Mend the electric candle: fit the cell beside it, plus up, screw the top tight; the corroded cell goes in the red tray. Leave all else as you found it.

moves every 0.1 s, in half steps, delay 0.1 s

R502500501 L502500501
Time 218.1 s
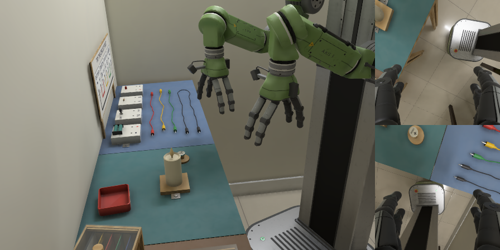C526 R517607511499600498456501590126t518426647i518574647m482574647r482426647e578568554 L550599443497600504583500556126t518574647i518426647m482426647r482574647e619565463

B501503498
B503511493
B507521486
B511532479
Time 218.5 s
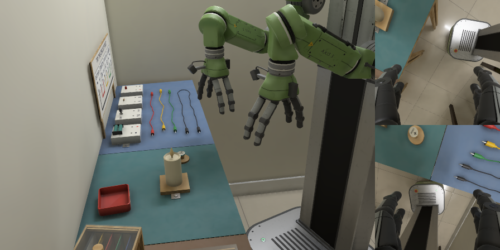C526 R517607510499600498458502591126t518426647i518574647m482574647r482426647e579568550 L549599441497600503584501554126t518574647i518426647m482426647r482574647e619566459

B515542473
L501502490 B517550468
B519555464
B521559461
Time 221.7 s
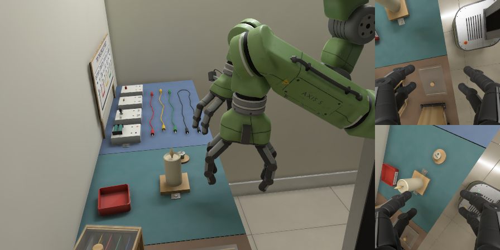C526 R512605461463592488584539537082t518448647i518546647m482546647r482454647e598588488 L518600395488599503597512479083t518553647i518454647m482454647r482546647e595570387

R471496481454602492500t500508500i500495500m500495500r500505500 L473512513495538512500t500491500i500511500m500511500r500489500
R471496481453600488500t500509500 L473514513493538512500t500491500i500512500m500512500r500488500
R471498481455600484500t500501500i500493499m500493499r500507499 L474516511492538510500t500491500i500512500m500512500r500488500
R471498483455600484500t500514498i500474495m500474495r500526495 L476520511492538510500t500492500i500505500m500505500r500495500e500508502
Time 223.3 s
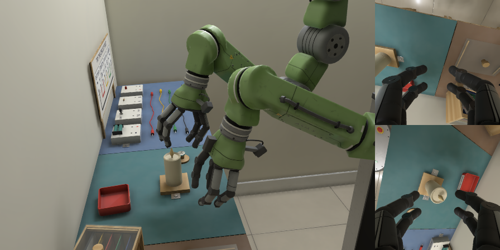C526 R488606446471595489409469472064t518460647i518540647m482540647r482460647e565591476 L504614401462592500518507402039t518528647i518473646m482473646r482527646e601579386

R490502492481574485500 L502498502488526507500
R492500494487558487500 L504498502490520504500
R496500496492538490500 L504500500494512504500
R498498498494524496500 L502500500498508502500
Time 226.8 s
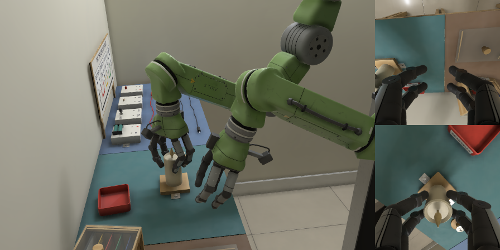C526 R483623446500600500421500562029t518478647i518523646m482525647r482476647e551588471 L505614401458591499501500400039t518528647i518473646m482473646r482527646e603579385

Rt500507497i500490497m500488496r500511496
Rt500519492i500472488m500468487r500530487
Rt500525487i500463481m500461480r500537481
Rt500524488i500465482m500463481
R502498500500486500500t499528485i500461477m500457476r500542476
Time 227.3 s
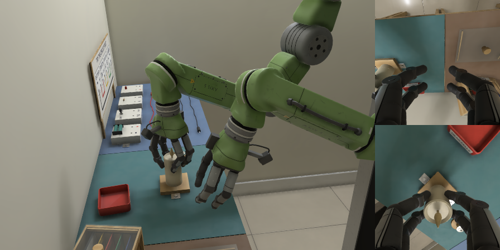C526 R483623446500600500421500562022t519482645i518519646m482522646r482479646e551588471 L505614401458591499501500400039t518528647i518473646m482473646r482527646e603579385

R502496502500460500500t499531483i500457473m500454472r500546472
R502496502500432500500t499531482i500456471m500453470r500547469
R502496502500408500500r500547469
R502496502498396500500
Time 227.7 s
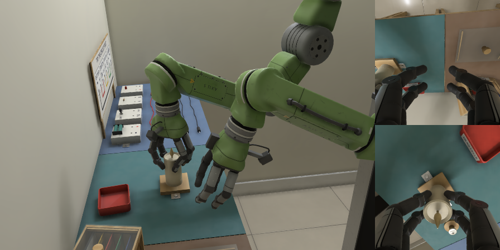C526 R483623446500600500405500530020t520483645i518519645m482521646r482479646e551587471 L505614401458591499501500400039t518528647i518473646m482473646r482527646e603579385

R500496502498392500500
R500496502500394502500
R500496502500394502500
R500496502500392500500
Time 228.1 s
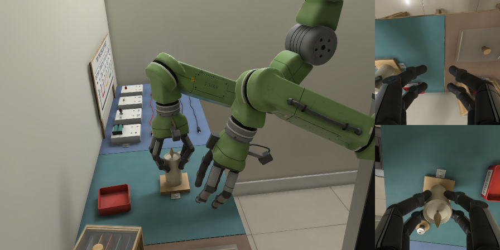C526 R483623446500600500411500454020t520483645i518519645m482521646r482479646e552585471 L505614401458591499501500400039t518528647i518473646m482473646r482527646e603579385

R498496502500392500500
R498496500500392500500
R498496500500394500500
R498496500500394500500
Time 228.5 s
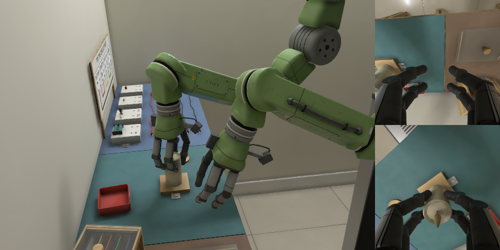C526 R484623446500600500471500404020t520483645i518519645m482521646r482479646e553583472 L505614401458591499501500400039t518528647i518473646m482473646r482527646e603579385

R498496500500394500500
R498496500500394500500
R498496498500392500500
R498496498500392502500
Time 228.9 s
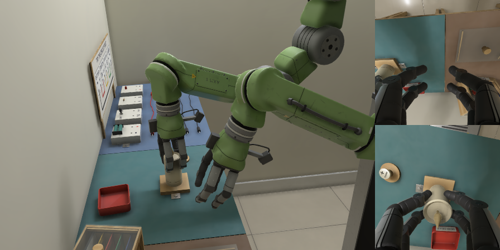C526 R484623446500600500547500411020t520483645i518519645m482521646r482479646e553580472 L505614401458591499501500400039t518528647i518473646m482473646r482527646e603579385

R500496498498392502500
R500496498500394500500
R500496496500394500500
R500496496500392502500t498530483i501456470m501453470r501547469
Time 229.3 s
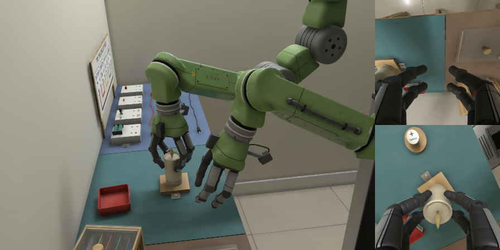C526 R483623446500600500596500471020t520483645i518519645m482521646r482479646e554577472 L505614401458591499501500400039t518528647i518473646m482473646r482527646e603579385

R502496496500392502500i501456470m501453470r501547469
R502496496500392502500i501456470m501453470r501547469
R502496496500394500500i501456471m501453470r501547469
R502496496500394500500i501456470m501453470r501547469
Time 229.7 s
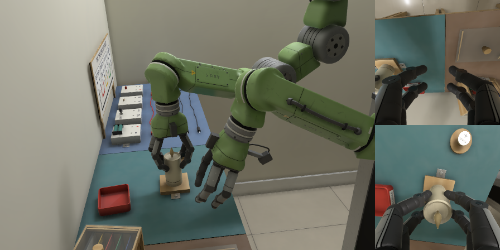C526 R483623446500600500588500548020t520483645i518519645m482521646r482479646e554574472 L505614401458591499501499400039t518528647i518473646m482473646r482527646e603579385

R502496498500392502500i501456470m501453470r501547469
R504496498498392502500i501456470m501453470r501547469
R504496498498392500500i502456470m502453470r501547469
R504496498500394500500i502456470m502453470r502547469
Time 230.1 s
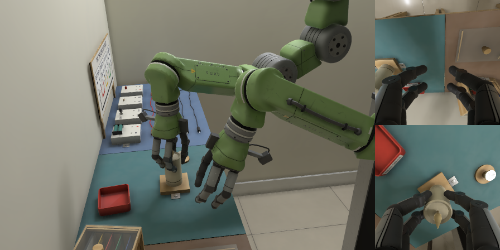C526 R483623446500600500528500596020t520483645i518519645m482521646r482479646e555571472 L505614401458591499501500400039t518528647i518473646m482473646r482527646e603579385

R504496498500394502500i502456470m502453470r502547469
R504496500498394500500i502456470m502453470r502547469
R504496500498392500500i502456470m502453470r502547469
R504496500500402500500i502456470m502453470r502547469
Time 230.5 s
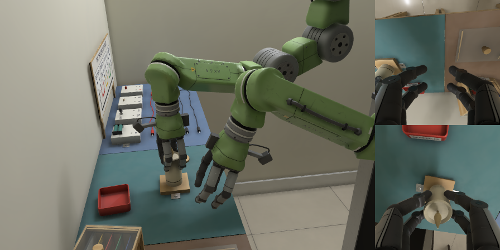C526 R483623446500600500444500583020t520483645i518519645m482521646r482479646e555568473 L505614401458591499501500400039t518528647i518473646m482473646r482527646e603579385

R502496500500418500500i502456470m502453470r502547469
R502496502498444500500t499516493i501475488m501473488r501527488e500484502
R502496502498474500500t501500500i500499500m500499500r500501500
Rt500499500i500501500m500501500r500499500
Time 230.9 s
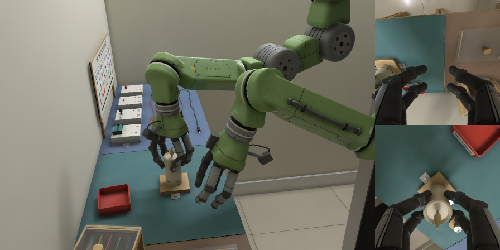C526 R483622446500600500415500552021t520482645i518519645m482522646r482478646e555565473 L505614401458591499501500400039t518528647i518473646m482473646r482527646e604578385

Rt500499500i500501500m500501500r500499500
Rt499499500i500501500m500501500r500499500
Rt499499500i500501500m500502500r500499500
Rt499493500i500507500m500506500r500494500
R502500502500512500500t499490500i500508500m500507500r500493500
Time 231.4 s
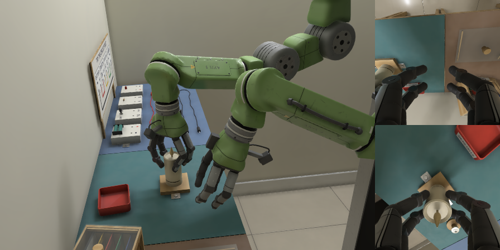C526 R483622446500600500414500552031t520477646i518524646m482526646r482474646e555565473 L505614401458591499501500400039t518528647i518473646m482473646r482527646e604578385

R502500502500538500500m500504500r500495500
R502498500500566500500t499497500i500503500m500501500r500499500
R502498500500588500500t499500501
R502500500500602500500i500500501
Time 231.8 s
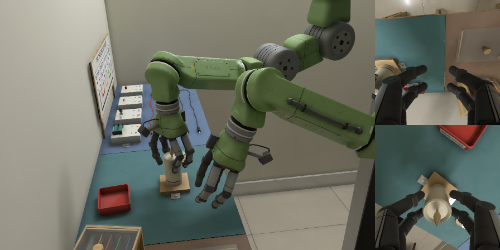C526 R483622446500600499445501583044t518470646i518530646m482530646r482470646e555567473 L505614401458591499501500400039t518528647i518473646m482473646r482527646e603578385

R502498500500606500500
R502498500500606500500
R502498500500606500500i500499500
R502500500500606500500
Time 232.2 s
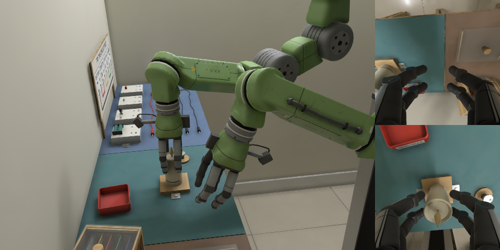C526 R483622446500600499519501598044t518470647i518530647m482530646r482470646e555570473 L505614401458591499501500400039t518528647i518473646m482473646r482527646e603578385

R502498500500608500500
R502498500500608500500
R502500502500606500500
R502500500500606498500
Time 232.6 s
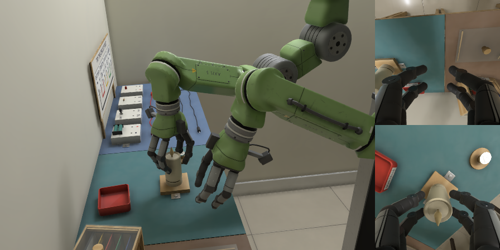C526 R483622446499600499583501556043t518470647i518530647m482530646r482470646e555574472 L505614401458591499501500400039t518528647i518473646m482473646r482527646e603578385

R502498500500608498500
R500498500500608500500
R500498500500606500500
R502500500500606498500
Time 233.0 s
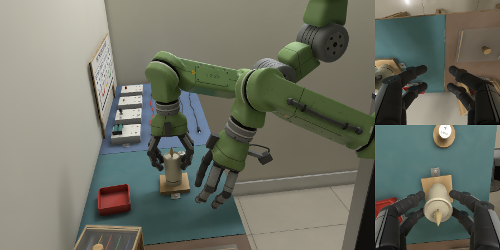C526 R483622446500600499598500480043t518470647i518530647m482530646r482470646e554577472 L505614401458591499501500400039t518528647i518473646m482473646r482527646e603578385

R502498502500606500500
R502498502500608500500
R502498500500608500500
R502498500500606498500
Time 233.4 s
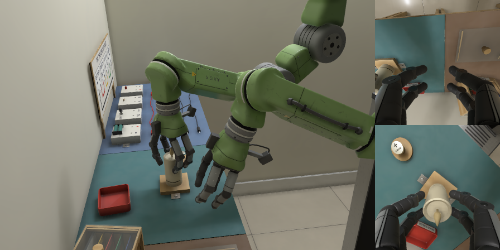C526 R483622446500600500554500416043t518470647i518530647m482530646r482470646e553580472 L505614401458591499501500400039t518528647i518473646m482473646r482527646e604578385

R502500500500606498500
R502500500500608500500
R502500500500608500500
R502498502500606500500
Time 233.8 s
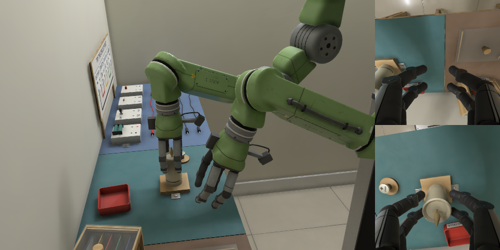C526 R483622446500600500479500402043t518470647i518530647m482530646r482470646e553582472 L505614401458591499501500400039t518528647i518473646m482473646r482527646e603578385

R500498502500606500500
R502498500500608500500
R502498500500606500500
R502500500500606500500
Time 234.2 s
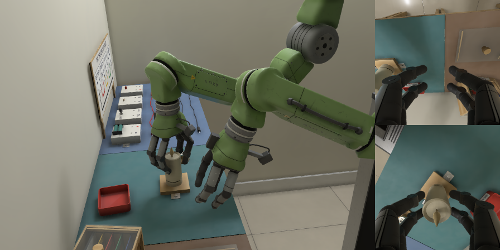C526 R483622446500600500416500446043t518470647i518530647m482530646r482470646e552585471 L505614401458591499501500400039t518528647i518473646m482473646r482527646e604578385

R502498500500606500500
R502498500500608500500
R502498502498606500500
R502498502498598500500
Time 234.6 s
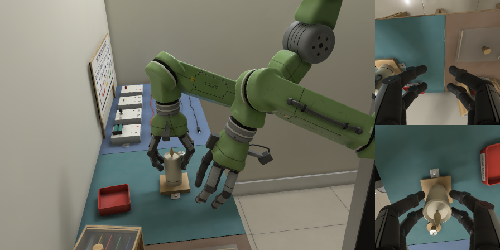C526 R483622446500600500402500521043t518470647i518530647m482530646r482470646e551586471 L505614401458591499501500400039t518528647i518473646m482473646r482527646e604578385

R502500502500582500500
R502500500500558500500t500505500i500494500m500495500r500505500
R502498500500530500500
Rt500505500i500494500m500495500r500505500
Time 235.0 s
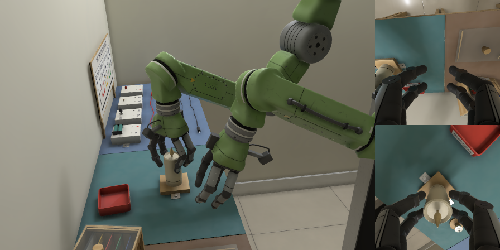C526 R483622446500600499421500561035t518474647i518526647m482527646r482473646e551587471 L505614401458591499501500400039t518528647i518473646m482473646r482527646e604578385

Rt500505500i500494500m500495500r500505500
R502498500500500500500t500505500i500494500m500495500r500505500
Rt500501500i500499500m500500501r500505500
Rt500512495i500482493m500483494r500517494
Rt500526488i500464481m500464482r500535483
